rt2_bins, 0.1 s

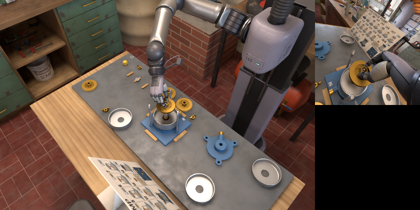R 527 -122 1024, -13 34 -93, 88 47 5, 8, tips 13 24 105, 13 52 106, 6 38 53, -9 36 47. Base. Camera 938 305 1755, -41 -47 -78, -73 68 -3

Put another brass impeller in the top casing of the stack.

0 128 128 128 128 128 128 255 128 128 128 128 128 128 128 128 128 128 128 128 128 128 128
